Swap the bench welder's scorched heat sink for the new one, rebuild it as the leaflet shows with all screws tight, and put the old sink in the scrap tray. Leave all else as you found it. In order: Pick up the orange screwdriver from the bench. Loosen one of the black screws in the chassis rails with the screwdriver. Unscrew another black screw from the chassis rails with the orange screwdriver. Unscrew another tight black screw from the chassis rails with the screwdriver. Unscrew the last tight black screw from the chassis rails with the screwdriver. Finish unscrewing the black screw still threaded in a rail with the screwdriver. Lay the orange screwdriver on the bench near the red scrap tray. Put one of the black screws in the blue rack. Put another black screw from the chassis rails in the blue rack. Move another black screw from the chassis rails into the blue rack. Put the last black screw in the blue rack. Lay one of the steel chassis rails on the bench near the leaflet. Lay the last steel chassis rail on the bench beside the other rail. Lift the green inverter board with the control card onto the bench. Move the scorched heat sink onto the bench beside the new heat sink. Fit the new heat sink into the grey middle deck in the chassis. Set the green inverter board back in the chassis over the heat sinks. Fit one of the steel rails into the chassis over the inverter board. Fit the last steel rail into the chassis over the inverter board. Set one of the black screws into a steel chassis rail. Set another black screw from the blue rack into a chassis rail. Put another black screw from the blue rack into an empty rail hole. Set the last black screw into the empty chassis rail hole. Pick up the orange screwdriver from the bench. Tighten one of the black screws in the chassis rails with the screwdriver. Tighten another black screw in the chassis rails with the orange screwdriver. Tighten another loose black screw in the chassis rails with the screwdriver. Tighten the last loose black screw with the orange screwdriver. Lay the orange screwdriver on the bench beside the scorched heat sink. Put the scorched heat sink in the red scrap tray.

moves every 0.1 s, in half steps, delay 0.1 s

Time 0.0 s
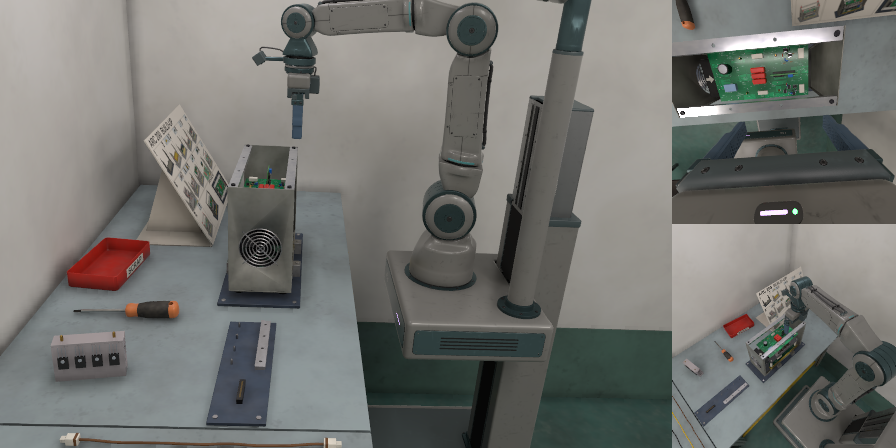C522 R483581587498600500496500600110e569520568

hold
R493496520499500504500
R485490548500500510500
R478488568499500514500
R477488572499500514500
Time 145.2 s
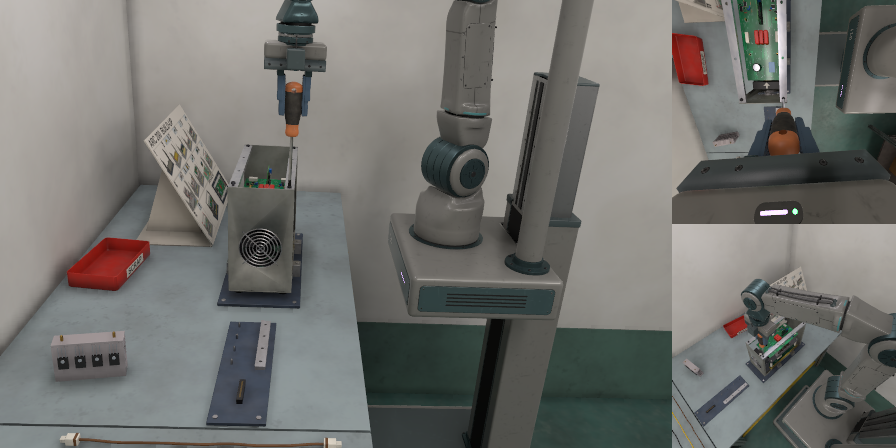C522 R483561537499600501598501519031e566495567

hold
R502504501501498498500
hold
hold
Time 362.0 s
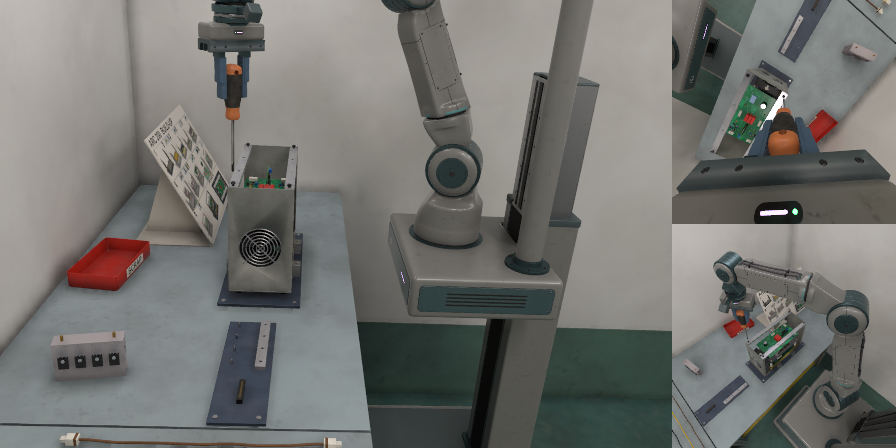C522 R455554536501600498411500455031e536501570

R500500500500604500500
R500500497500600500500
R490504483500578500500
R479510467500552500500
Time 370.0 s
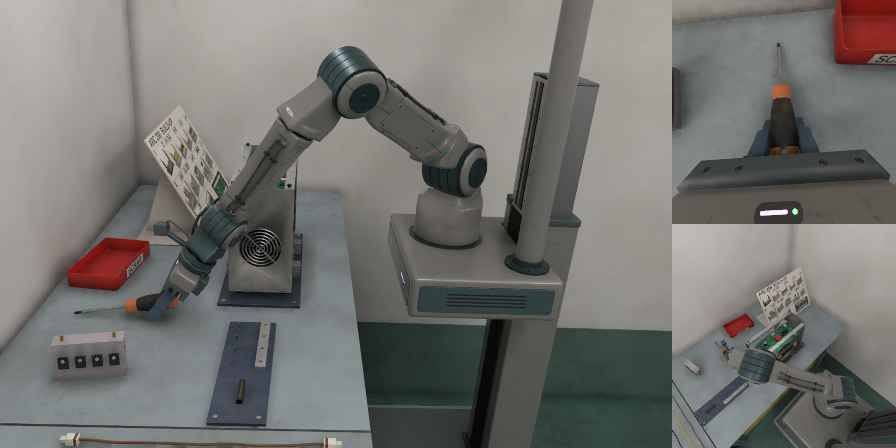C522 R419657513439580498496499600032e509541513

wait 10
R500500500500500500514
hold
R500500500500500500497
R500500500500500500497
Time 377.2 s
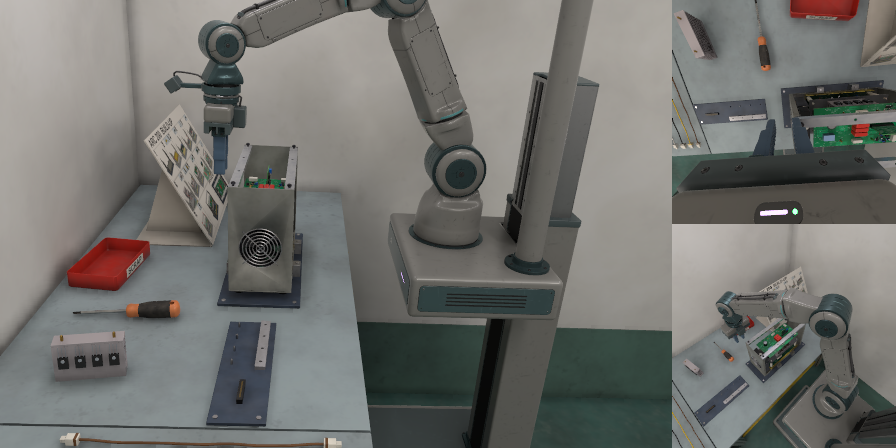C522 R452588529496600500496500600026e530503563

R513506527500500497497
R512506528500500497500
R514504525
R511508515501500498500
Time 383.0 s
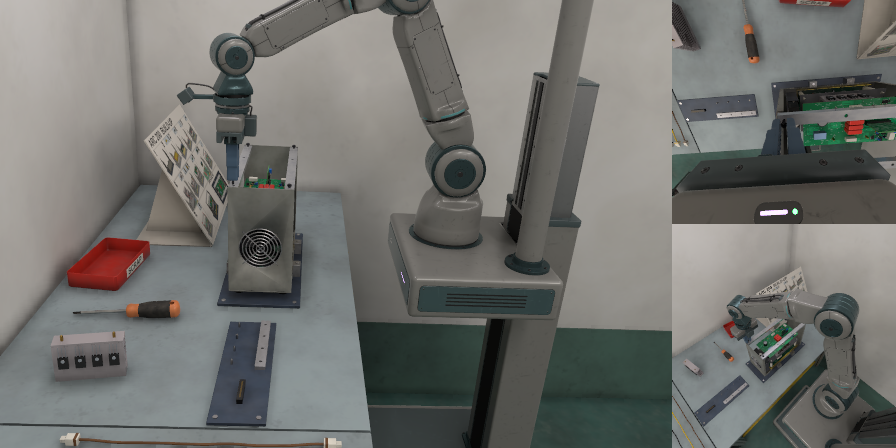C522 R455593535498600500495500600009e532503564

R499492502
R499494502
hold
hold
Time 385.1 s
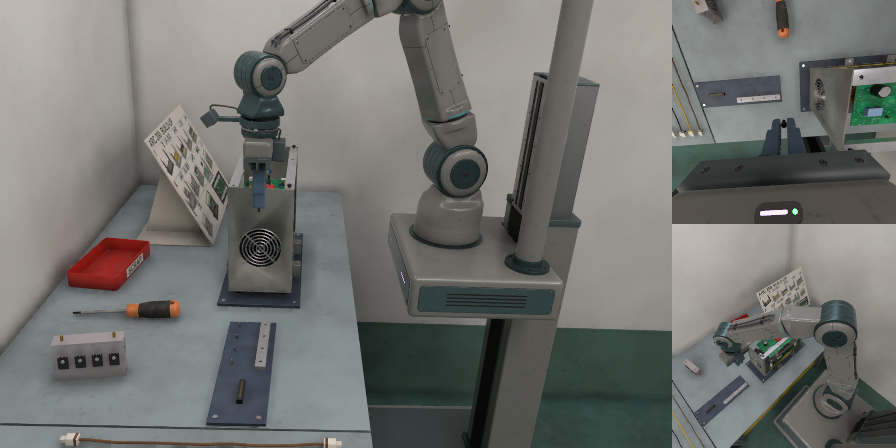C522 R473600509498600500496499600009e535502556

R505564489
R498574496
R499576494
R501576496
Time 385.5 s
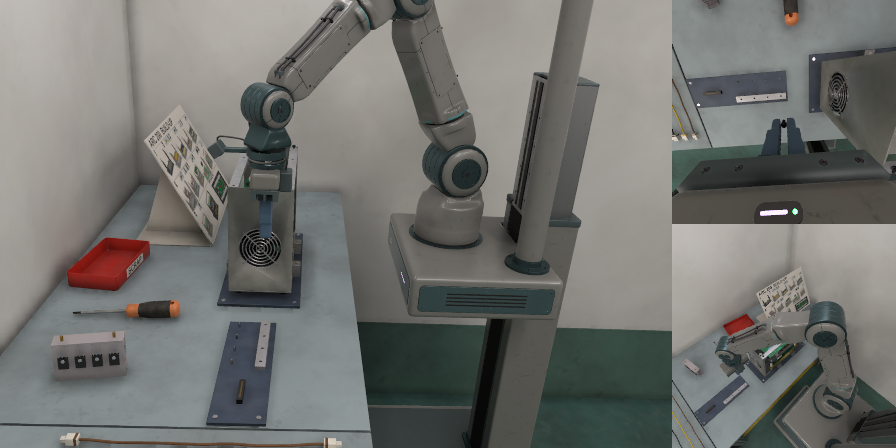C522 R474614506498600500496500600009e527506552

R502578497
R504576495
R505572494
R504568495
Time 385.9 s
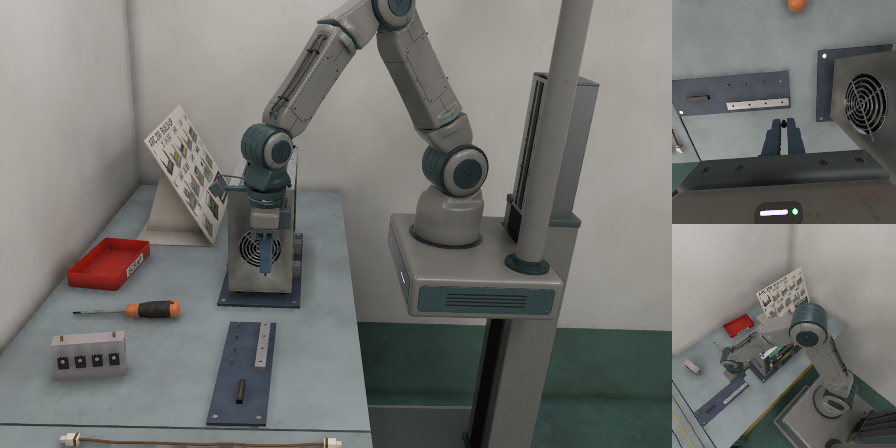C522 R475631505498600500496499600009e519512548

R502566494e463530483
R500552497
R500534500
R500526500
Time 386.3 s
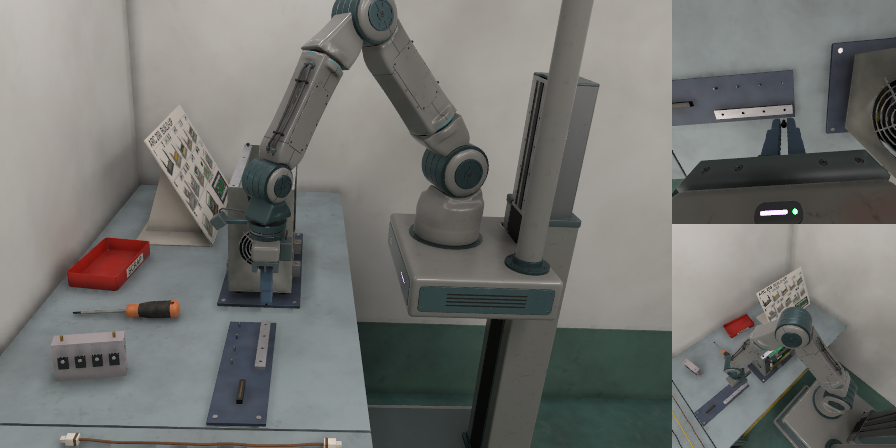C522 R475644504498600500495500600009e513517544

R499526502
R499526504
R502524504
R502514501
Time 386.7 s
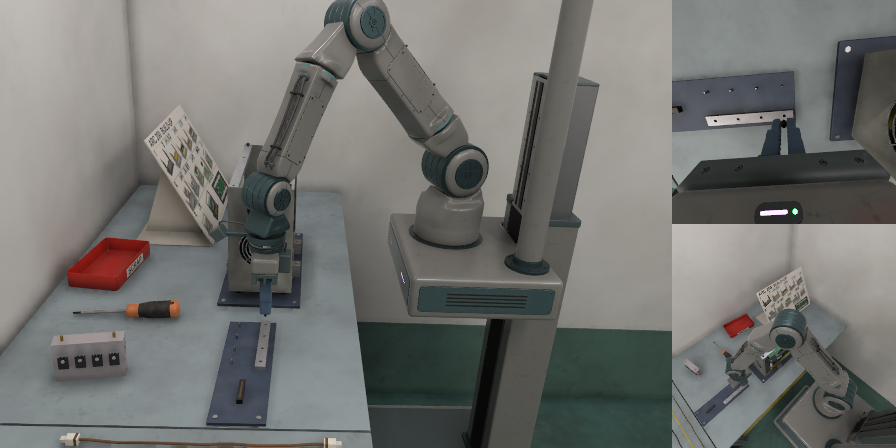C522 R475650504498600500495500600009e510520542

hold
hold
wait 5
R500502500
R500504500
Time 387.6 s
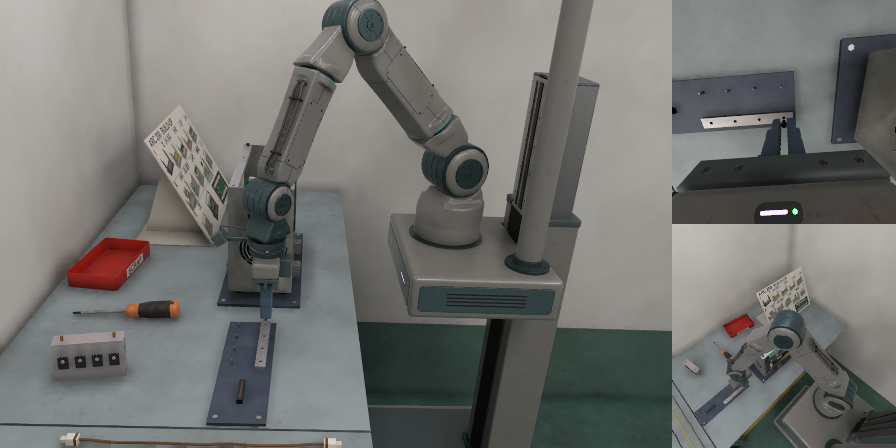C522 R475651504498600500495500600009e510520542

R497504500
R497504500
R500506500
R500506500
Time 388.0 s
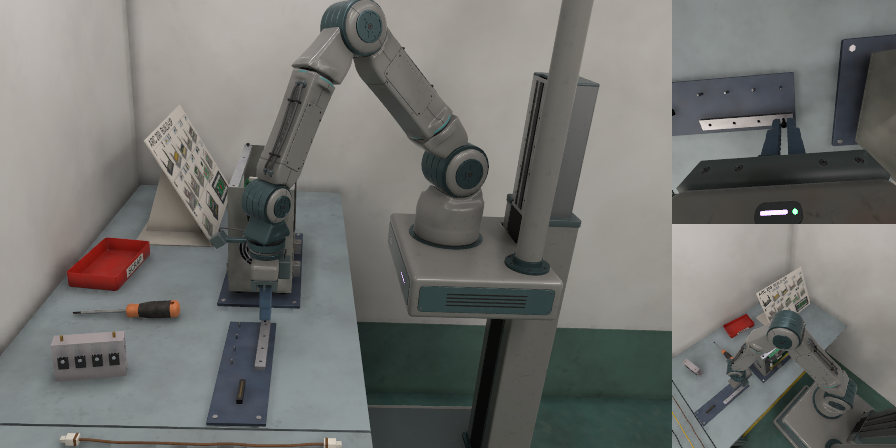C522 R475652504498600500496500600009e509521541

hold
hold
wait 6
R500502500
R500504500
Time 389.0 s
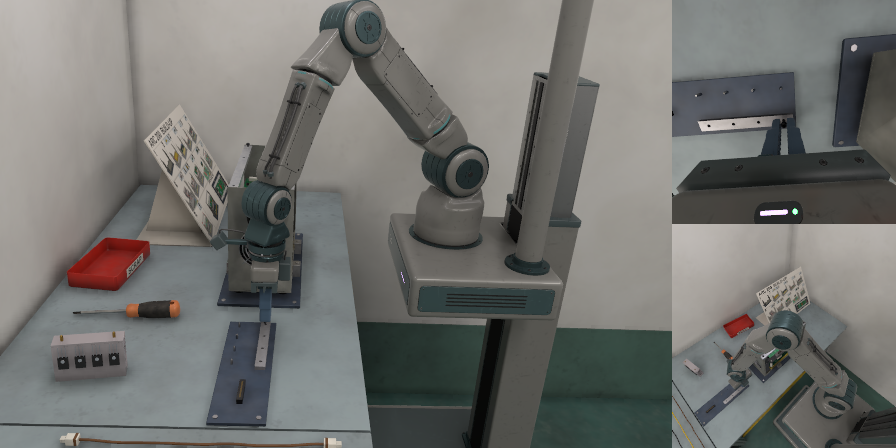C522 R475652504498600500496500600009e509521541

hold
R500502500
R500502500
R500504500
R500506500
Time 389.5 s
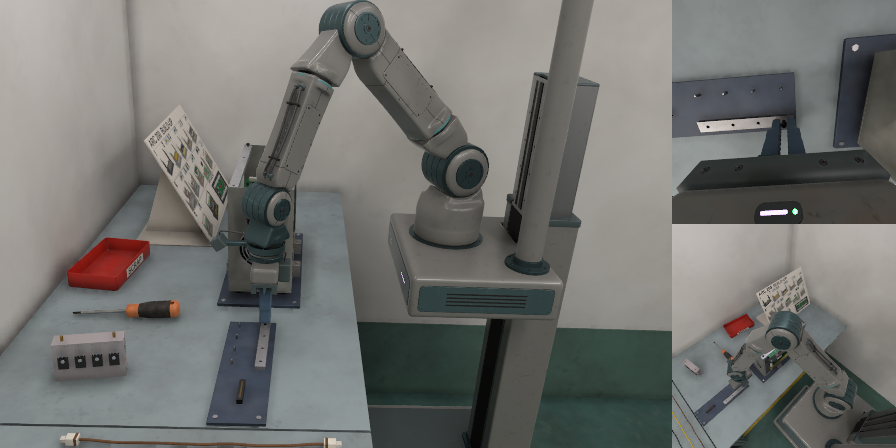C522 R475653504498600500496500600009e508522541

R498506499
R500504497
hold
R498502499
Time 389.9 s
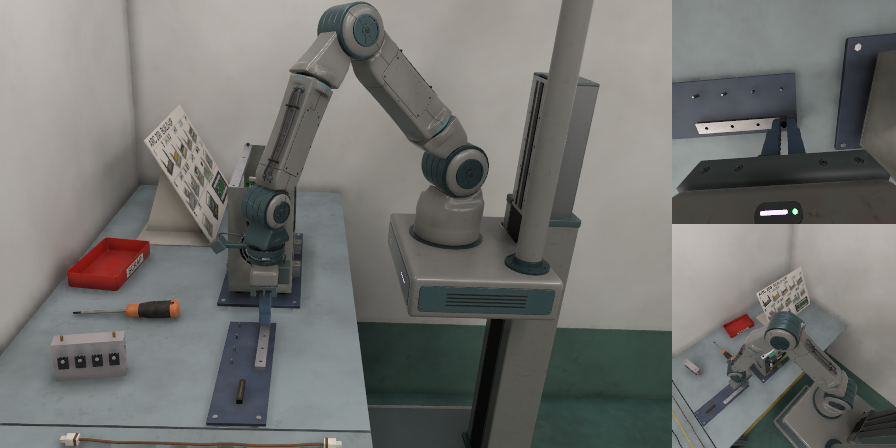C522 R475654504498600500496499600009e508523540

hold
hold
hold
hold
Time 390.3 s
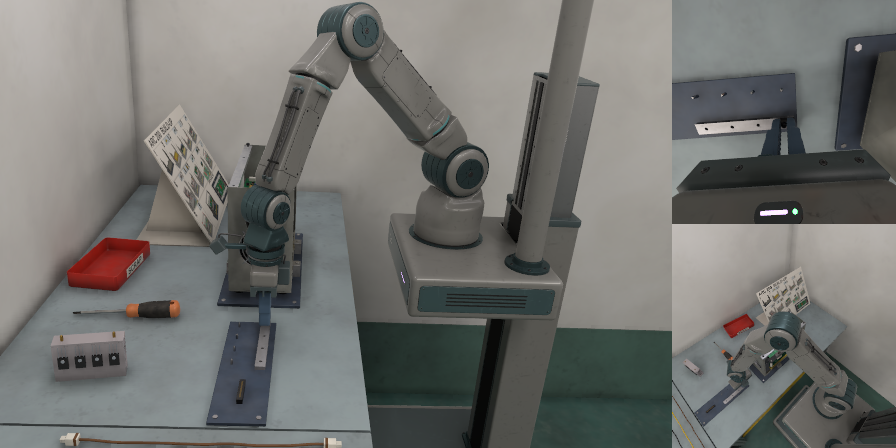C522 R475654504498600500496499600009e508523540

hold
hold
hold
hold
R502502501
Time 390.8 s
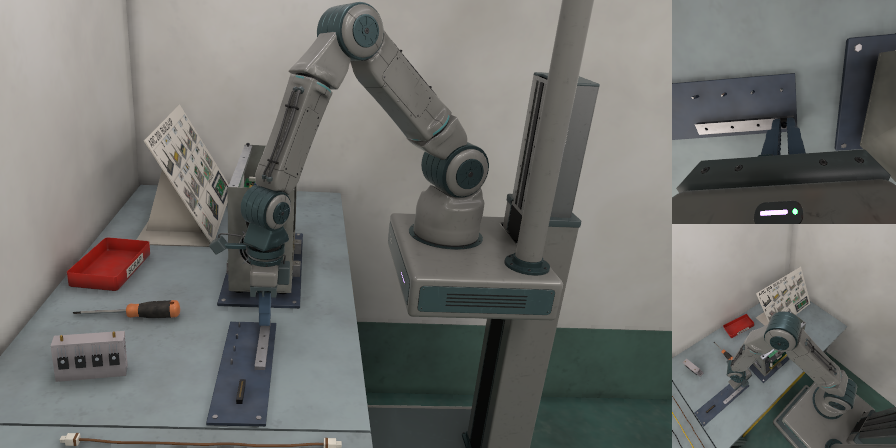C522 R475654504498600500496500600009e508523540

hold
R502502501
R502502501
hold
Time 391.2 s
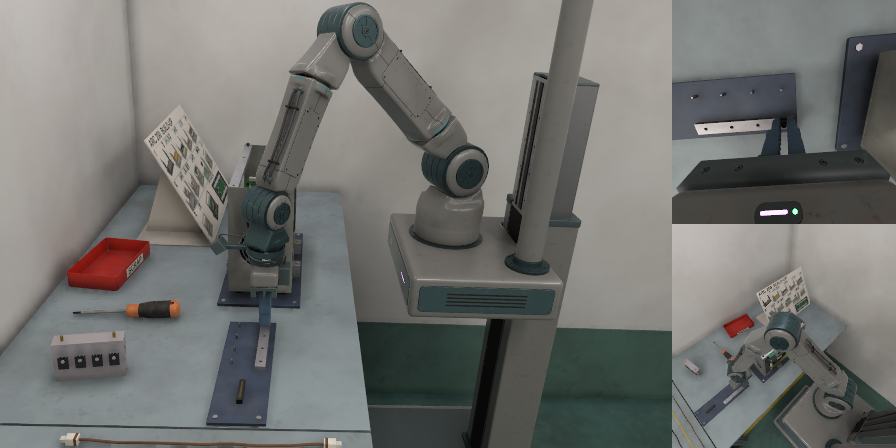C522 R475654504498600500495500600009e508523540

R500502500
hold
hold
R500502500500500500514
hold
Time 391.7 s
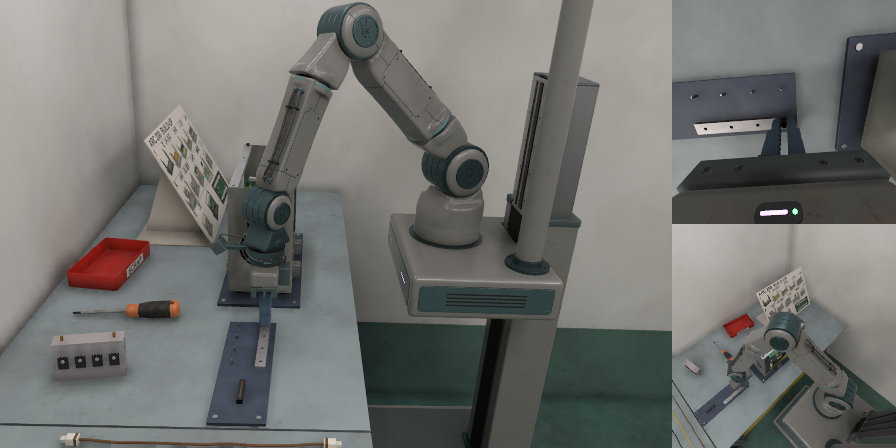C522 R475654504498600500495500600017e507523540

hold
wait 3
R502492501
R502482501
R502478501
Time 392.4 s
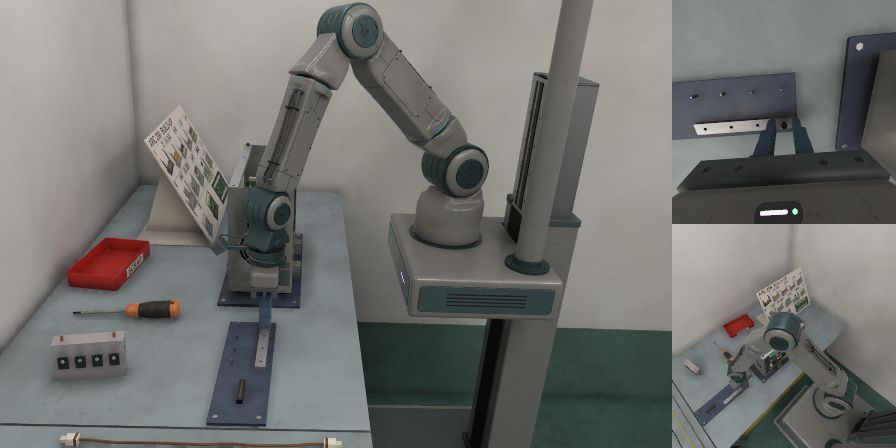C522 R475654504498600500495500600023e508522541

R502482501
R500490500
hold
hold
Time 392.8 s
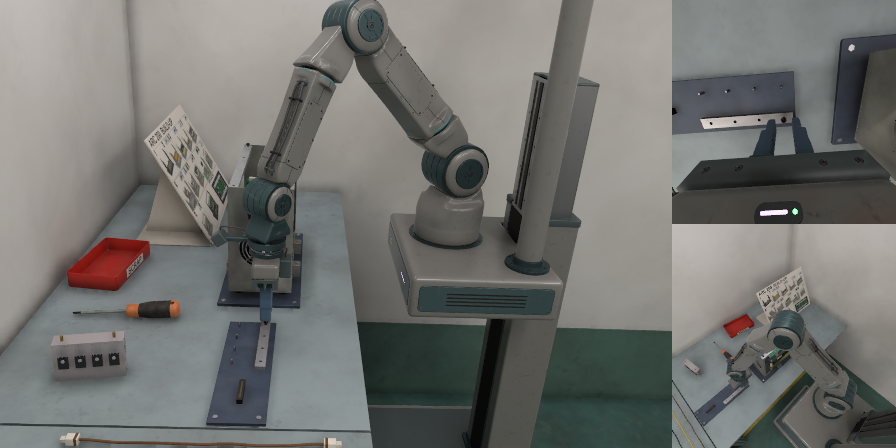C522 R475650504498600500495500600023e510520542

hold
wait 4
R499484504
R500468507
R500462510
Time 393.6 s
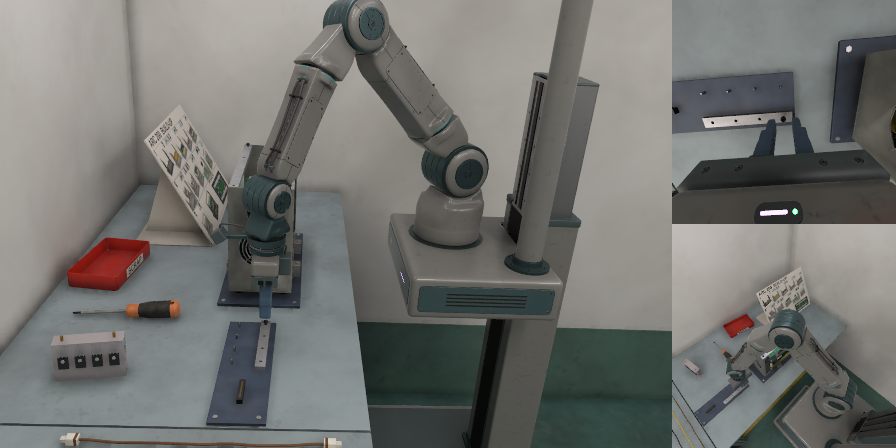C522 R475647505498600500496500600023e511518543

R500462510
R500462507
R501458506
R501448506
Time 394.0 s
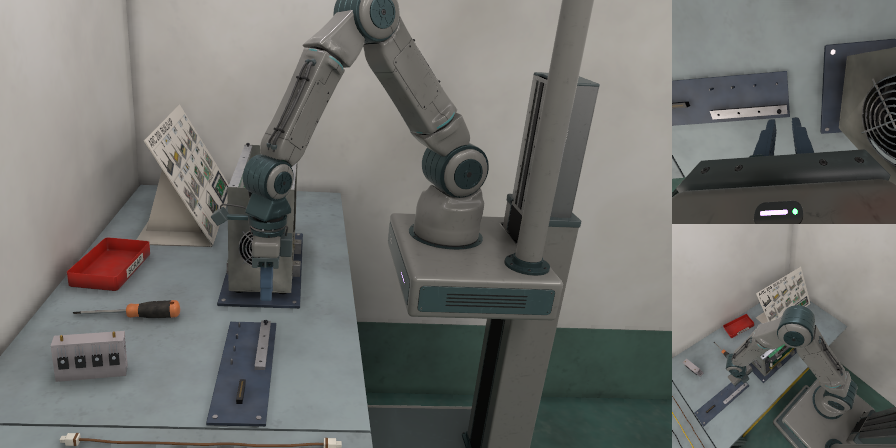C522 R475639507498600500496500600023e516514547

R501438506
R501432506
R502434504
R502436501
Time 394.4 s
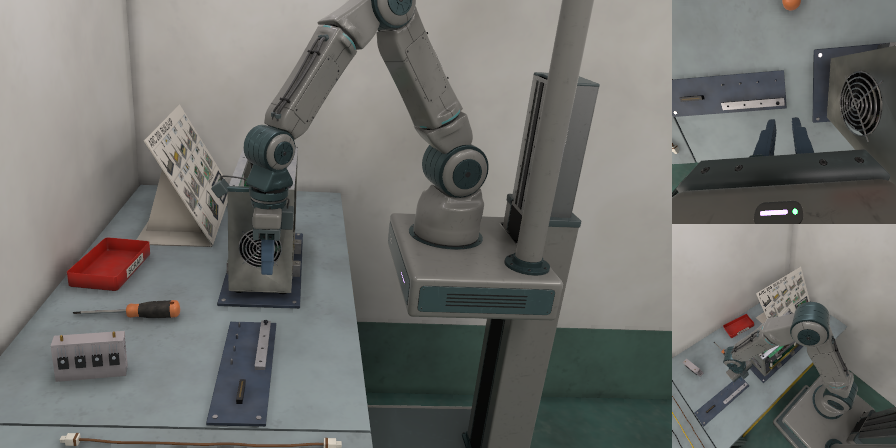C522 R475624508498600500496500600023e524508552

R500436503
R500434503
R502432504
R502432504
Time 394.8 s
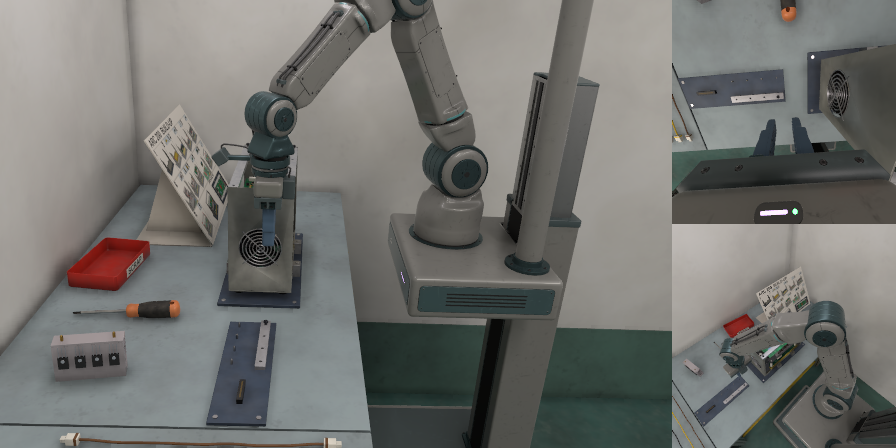C522 R476610508498600500495500600023e532503555

R501434506
R503442520
R505450534
R504454545
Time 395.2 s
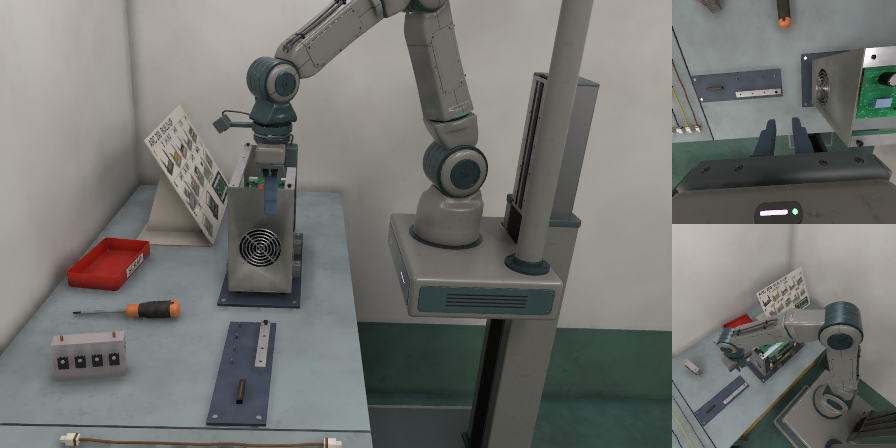C522 R476597513498600500495500600023e541500558

R503454550
R505456548
R507460545
R512478541
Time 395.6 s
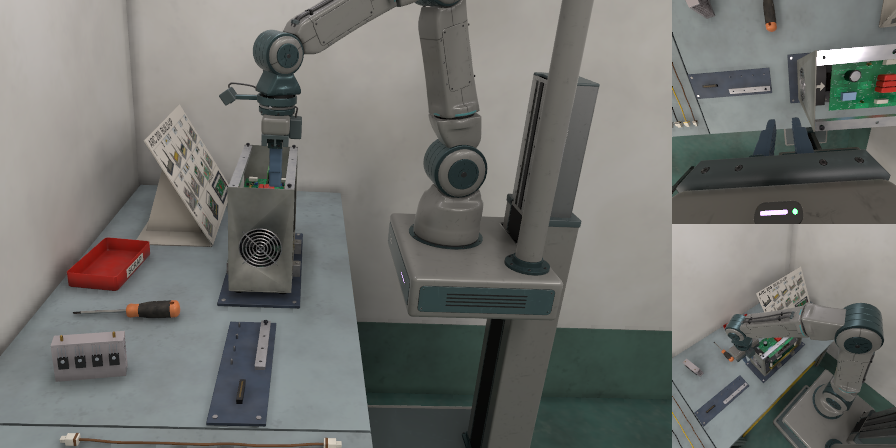C522 R477587523498600500495500600023e549497562

R516500539
R518512540
R518514540
R516512539
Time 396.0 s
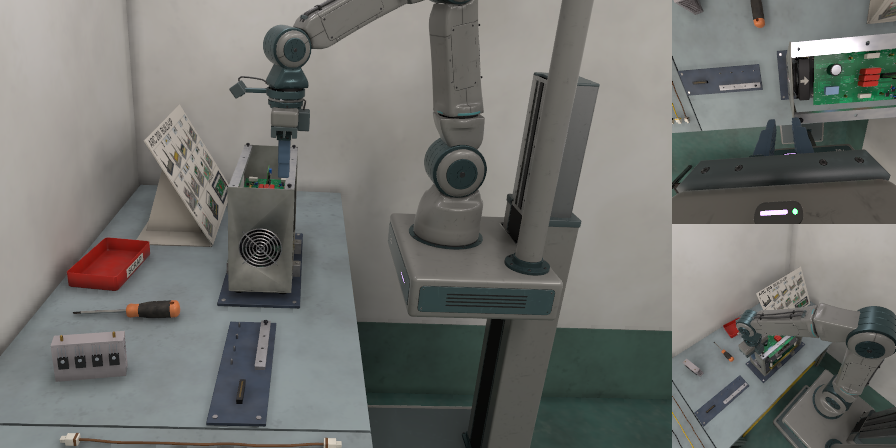C522 R481589531498600500495500600023e555496564

R514510535
R508510523
R502510511
R498512503
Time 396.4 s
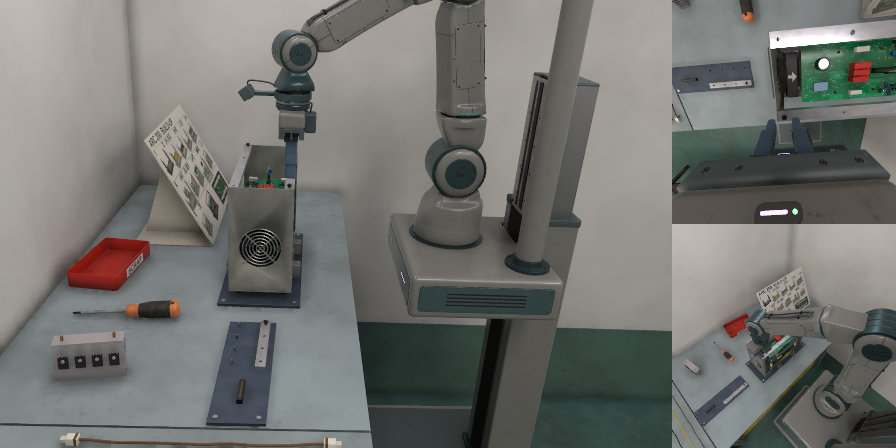C522 R483591537498600500495500600023e558496564

R500512500
R500508500
hold
hold
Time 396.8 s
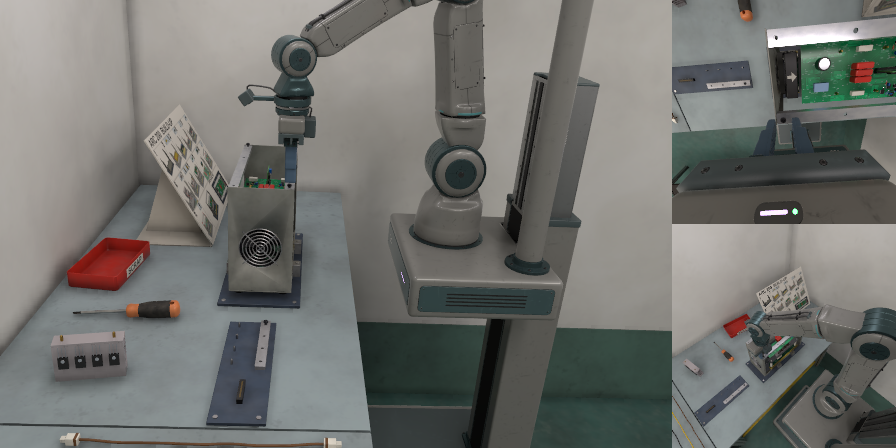C522 R483593537498600500495500600023e557496564

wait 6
R500504500
R500508500
R498510499
R498510499
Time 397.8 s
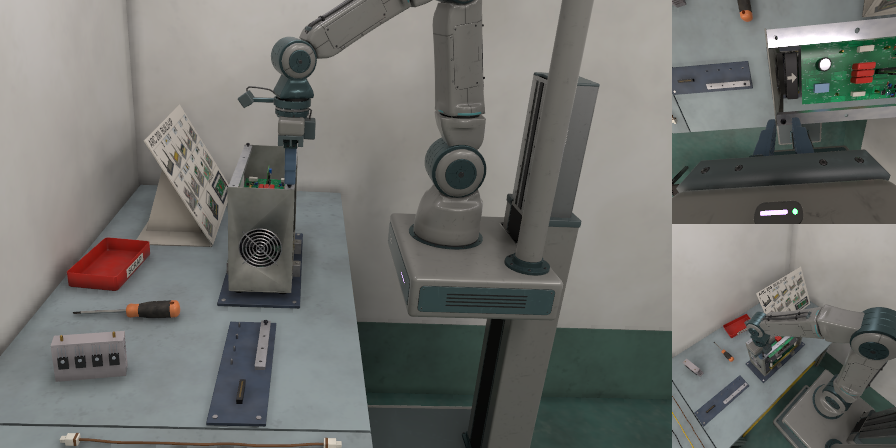C522 R483594537498600500495500600023e556496564

R500512500
R502510501
R499506502
hold
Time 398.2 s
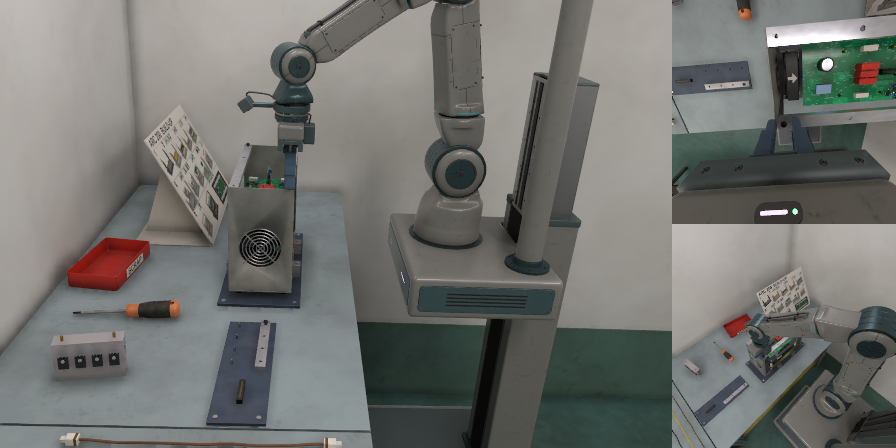C522 R483596537498600500495500600023e555496564

R500500500
R502500501500500500497
hold
R500500500
